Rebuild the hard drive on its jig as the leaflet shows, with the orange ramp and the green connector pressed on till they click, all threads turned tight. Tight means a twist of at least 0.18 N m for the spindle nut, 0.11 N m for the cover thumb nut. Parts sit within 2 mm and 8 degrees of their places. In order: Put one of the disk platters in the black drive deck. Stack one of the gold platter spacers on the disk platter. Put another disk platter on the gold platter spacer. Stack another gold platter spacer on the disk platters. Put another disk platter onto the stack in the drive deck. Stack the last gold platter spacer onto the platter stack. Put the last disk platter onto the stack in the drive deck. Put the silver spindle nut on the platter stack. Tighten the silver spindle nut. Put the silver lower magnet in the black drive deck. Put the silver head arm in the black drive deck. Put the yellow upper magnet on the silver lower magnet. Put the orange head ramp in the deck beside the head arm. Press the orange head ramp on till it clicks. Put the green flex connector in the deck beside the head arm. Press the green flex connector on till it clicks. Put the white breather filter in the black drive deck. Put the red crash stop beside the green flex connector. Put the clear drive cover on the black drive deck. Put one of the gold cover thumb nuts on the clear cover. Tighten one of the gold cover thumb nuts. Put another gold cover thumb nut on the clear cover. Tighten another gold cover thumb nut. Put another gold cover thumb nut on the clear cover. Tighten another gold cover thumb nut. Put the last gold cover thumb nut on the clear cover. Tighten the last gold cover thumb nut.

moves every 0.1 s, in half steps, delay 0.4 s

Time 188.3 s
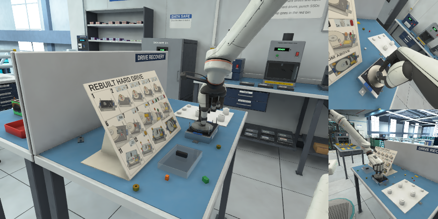C518 R544579452500600502516498599003t521548677i530585678m509562605r486557594l470556584e577446348

R502514501500540500500
R501508498500574500500i500499501
R497510498498592499500t502502500i501496500
R497508498499596497500t504503500
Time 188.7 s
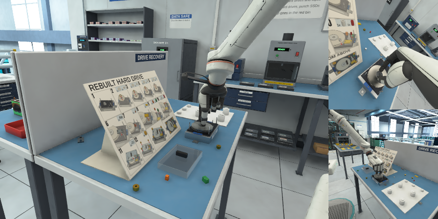C518 R544580452500600503516498599003t521549677i530585677m509562605r486557594l470556584e577446348

R497510498499594497500t506504499i501498500
R498510496498596499500t507505499i500502501
R497510498498600499500t508505499i499504501
R498510499497600498500
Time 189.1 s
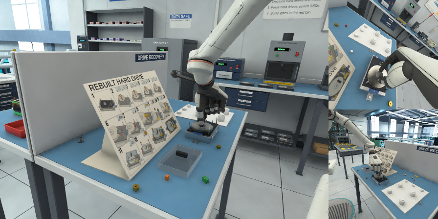C518 R544580453500600503565498576003t519548677i530582678m509562605r486557594l470556584e570450353

R498510499496602500500t496494501i499503500
R500510500497600501500t491489502i499504500
R500510500497600501500t489487502i500503500
R498510499497600501500t491486503i500501500
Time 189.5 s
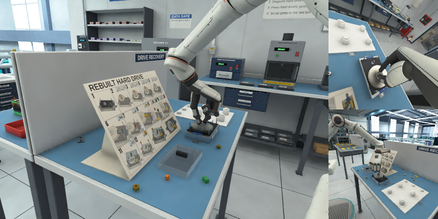C518 R543580452503600503599497514000t525553676i530583678m509562605r486557594l470556584e560463364

R498508499496594502500t497488502i501498500
R499496497498560503500t506497502i501496500
R499488497498516503500t514507500
R499486494499462502500t514513498i500495500
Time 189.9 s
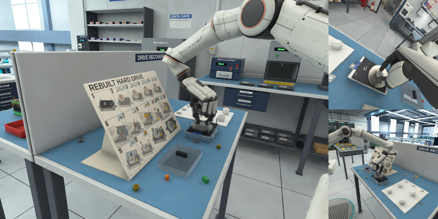C518 R543580453504600500582496442009t516544677i529587678m509562605r486557594l470556584e557484379

R501492494500420500500t504509498i500498500
R500494493500402500500t497503499i499500500
R500494496500402500500t495500500i500502500
R502496497503402499500t497499500i500502500
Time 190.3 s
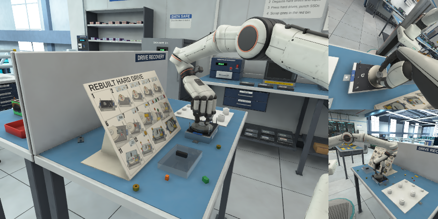C518 R543579453503600498560496420008t523543679i530584678m509562605r486557594l470556584e560497386

R505496496503402499500
R503496495503400499500
R502496497502402501500t499500500
R504496498500404500500
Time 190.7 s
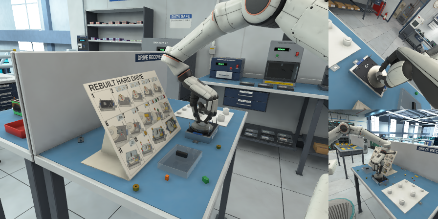C518 R543579453503600499598497479002t523549677i530584678m509562605r486557594l470556584e557478375

R506496499503406499500
R504496498502404501500
R502496497502404501500
R503498499503412502500
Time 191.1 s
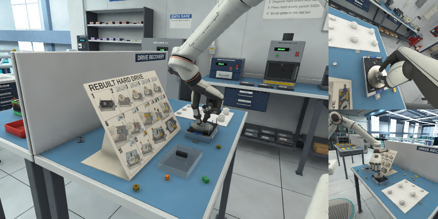C518 R543579453502600501586498550003t522548677i530584678m509562605r486557594l470556584e562459360

R504508498502444504500
R502516497501482503500
R501512498502532501500
R499510497500572500500
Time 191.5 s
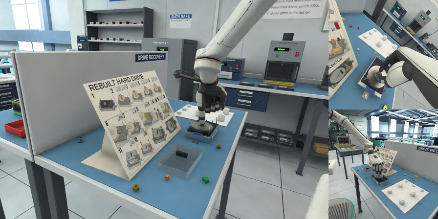C518 R544579453501600502532498595003t521548677i530584678m509562605r486557594l470556584e573448350

R498510499500590500500t502500499
R498510499498596499500t504501499i499502500
R497508498499600497500t506501499
R497508498499598497500t508502500i498503500
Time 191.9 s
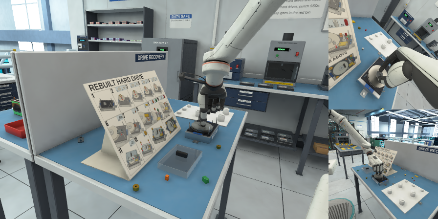C518 R544580453500600503541497591003t519548677i530584678m509562605r486557594l470556584e573448351

R497508498498602499500t508503501i499502500
R498508499496602500500
R498508499496600500500
R500508500498602499500
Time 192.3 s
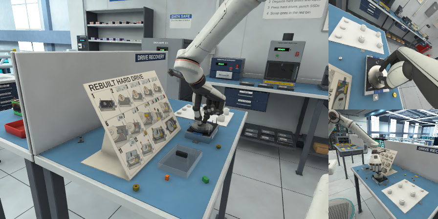C518 R543580453502600503587497550004t521549676i529586678m509562605r486557594l470556584e564455357

R502510501498602499500t493496500i502496500
R502510501497600501500t490494500
R502508501496592502500t489492500
R500498500498558503500t493493500i501495499
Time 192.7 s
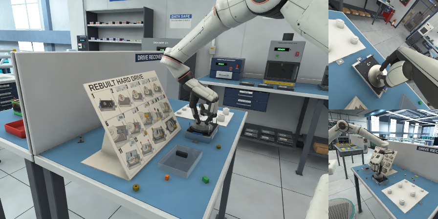C518 R543580452503600501597497476002t526551677i528588678m509562605r486557594l470556584e557473372

R499488497499516502500t500497500i500495499
R499488494499462502500t505503500
R501492494499420502500t507505500
R500494493500404500500t505505500
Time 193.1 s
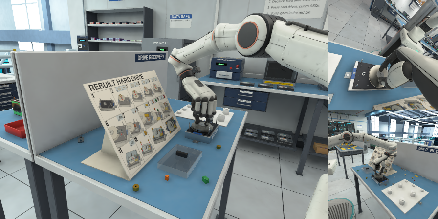C518 R543581453504600498559496419007t515545676i531585678m509562605r486557594l470556584e559495385

R501494494503404499500t503503500
R502496497503402499500
R503496495501398498500
R503496495501400498500
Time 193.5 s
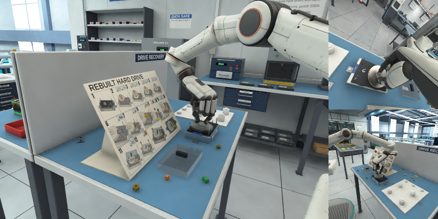C518 R543579453503600498583496445003t519546677i531580677m509562605r486557594l470556584e558489382

R504494498503402499500
R506494499502404501500
R504496498502404501500
R503498499502404501500
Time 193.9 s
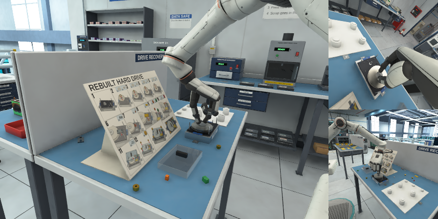C518 R543579452503600501597497525001t521548677i531580677m509562605r486557594l470556584e560463364

R503498499502406501500
R504496498502414501500
R503496495503444502500
R502496497502480504500
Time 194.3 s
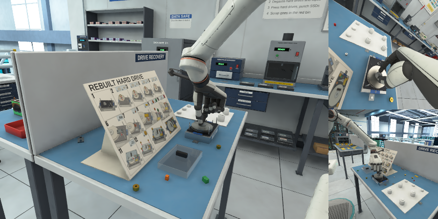C518 R544579453502600502563498578001t521548677i531580677m509562605r486557594l470556584e567452355

R503498499501496503500
R502498501
hold
hold
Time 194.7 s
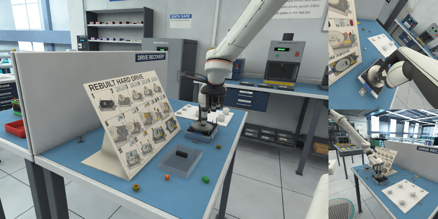C518 R544579452500600502516498599001t521548677i531580677m509562605r486557594l470556584e577446348

R501506498
R501516498500504500500
R501514498500536500500
R500512496500572500500
R499512494498590499500
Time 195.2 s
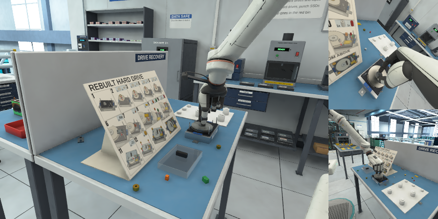C518 R544579453499600502515498599001t521548677i531580677m509562605r486557594l470556584e577445348

R499512494497594498500
R498512496497598498500t502500501
R498512496497600498500t503500501
R496512495497600498500t504499501
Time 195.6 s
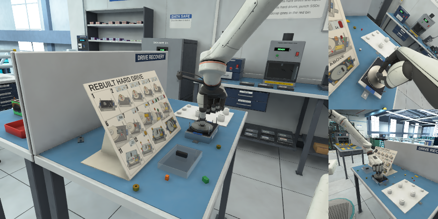C518 R544580453499600504541497591000t521548676i530578677m509562605r486557594l470556584e573448351

R498512496497600501500
R498512499497600501500t499498500
R499512497494600501500t496498499
R499512497496600502500t494498499
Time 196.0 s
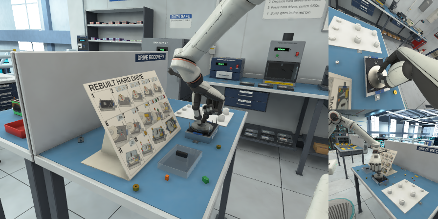C518 R544580453502600503591497541000t520550677i530578677m509562605r486557594l470556584e562459361

R499512497498600503500t496499499
R499510497498592503500t500501500i500502501
R499502497497560505500t503501501i500502501
R499492497497514505500
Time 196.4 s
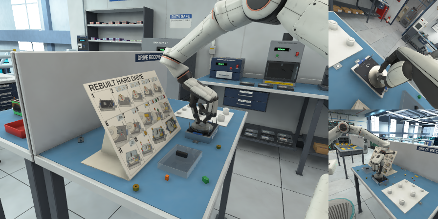C518 R543580453505600501594496467000t521548677i530578677m509562605r486557594l470556584e556479375

R499490494498462503500t502501500
R501492494499420502500
R500494493500404500500
R500494496503400499500
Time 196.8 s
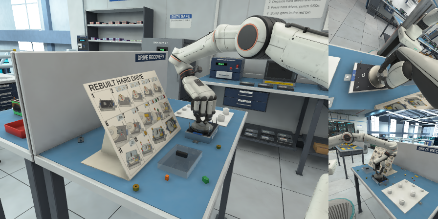C518 R543580453504600498557496418000t519548676i530577676m509562605r486557594l470556584e560497386

R502496497503400499500
R503496495500398500500
R505496496501402498500
R504496498503402499500
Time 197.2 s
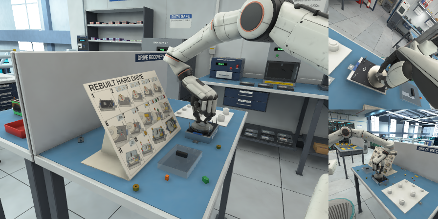C518 R543579452503600499592496462000t521549676i530579677m509562605r486557594l470556584e557477375

R504496498502404501500
R504496498502404501500
R504496498502404501500
R504496498502406501500
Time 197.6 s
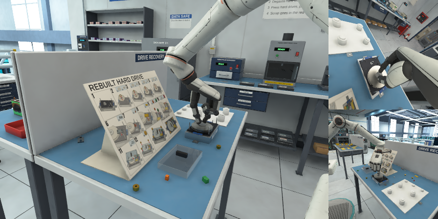C518 R544579453503600501596497527000t521549676i530579677m509562605r486557594l470556584e560463364

R504498498503414502500
R504508498503446502500
R502516497502488501500
R500512500502536501500
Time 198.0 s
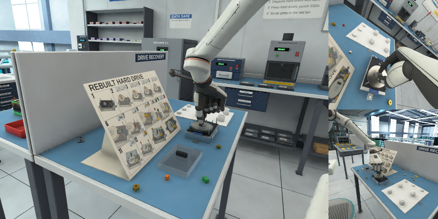C518 R544579453502600502554498584000t521549676i530579677m509562605r486557594l470556584e570449352

R499512497499574502500
R499512497498592499500
R498512496498596499500t502500501
R498512496498598499500t503499501
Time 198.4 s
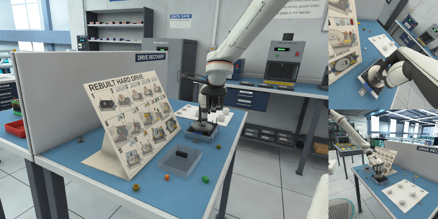C518 R544580453500600503517497598000t521549676i530577677m509562605r486557594l470556584e577446349

R498512496497600498500t504498501
R497512498497600498500t505496501
R497512498496604500500
R499512497497602501500t497501499
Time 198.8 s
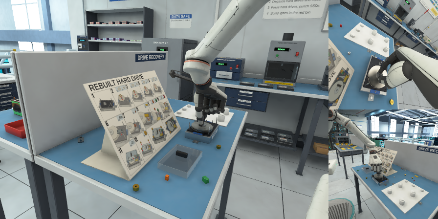C518 R544580453501600504578497563000t520550677i530576676m509562605r486557594l470556584e564456358

R499512497497600501500t494504498
R500512496496602502500t492505498
R499512497495600504500t494504498
R501510498497592505500t499501500i500502501
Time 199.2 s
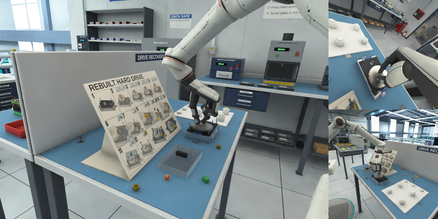C518 R543580453504600502600496502001t524546677i530576676m509562605r486557594l470556584e558469368

R499500497498554503500t504498501
R500492496498510503500
R499490494499458502500t503498501
R501492494499418502500
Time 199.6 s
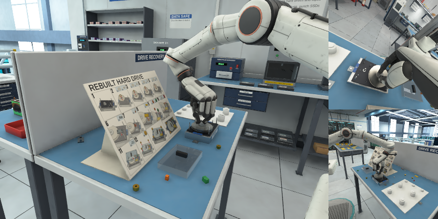C518 R543580453505600500574496433000t516551675i530575676m509562605r486557594l470556584e558491383

R500494493500402500500t501499500
R501494494500398500500t501500500
R502494497501400498500
R502496497503398499500
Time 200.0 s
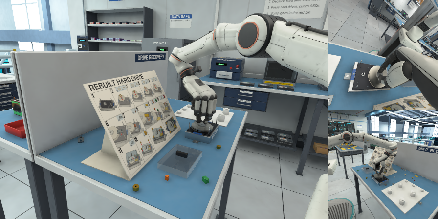C518 R543579453503600498567496426000t520549676i530577677m509562605r486557594l470556584e559493384

R503496495503402499500
R505496496503404499500
R506496499503402499500
R504496500502404501500
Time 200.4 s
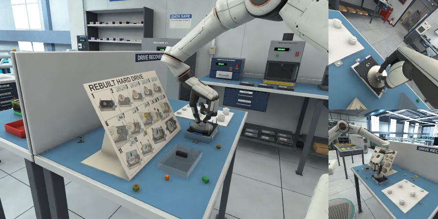C518 R543579453503600500600497492000t521549676i530577677m509562605r486557594l470556584e558472371

R503496499502406501500
R503498499502408501500
R504498498502416501500
R505496496502450501500
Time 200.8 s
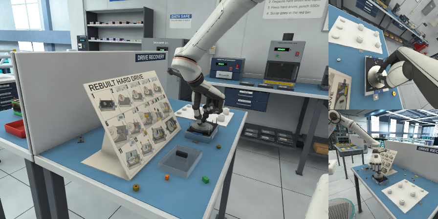C518 R544579453502600502573497568000t521549676i530577677m509562605r486557594l470556584e568452354

hold
hold
hold
R502508501
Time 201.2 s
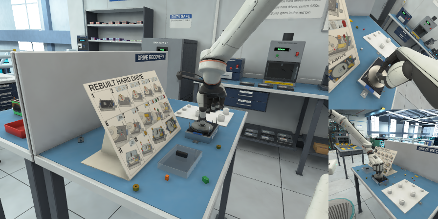C518 R544579453501600502523498597000t521549676i530577677m509562605r486557594l470556584e576446349

R500518500500506500500
R500516500500538500500
R499512497500572500500
R498512496500590500500
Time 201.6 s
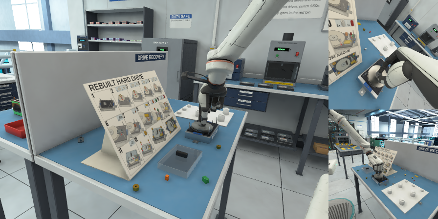C518 R544579452500600503516497599000t521549676i530577677m509562605r486557594l470556584e577445348

R498512496498596499500t503500500
R498512496497596498500t504500501
R498512496497600498500t506500501
R497512498497602498500t507500501
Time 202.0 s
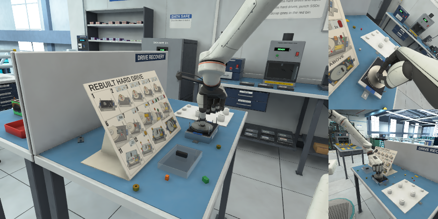C518 R544580453500600504542497591000t520548676i530574676m509562605r486557594l470556584e573448351

R497512498497602501500
R498512499497602501500
R498514499497600501500
R499514502496600502500
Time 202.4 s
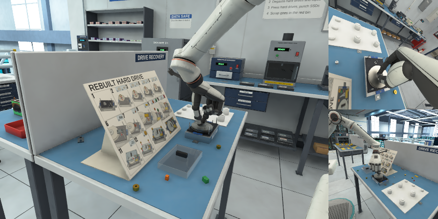C518 R544580453502600503592497539000t521550677i530575676m509562605r486557594l470556584e562460361

R500512500496602502500t492497500
R499510497496592502500t488495499
R498500496498554503500t487494499
R500492496498510503500t494497499
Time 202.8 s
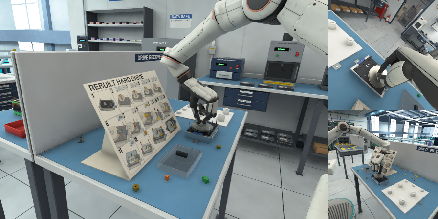C518 R543580453504600501594497466000t526550677i530575676m509562605r486557594l470556584e557479376

R501490494498456503500t503502500i500502501
R501492494499416502500t507504500
R500494493502402501500
R500496496502400501500t503502500
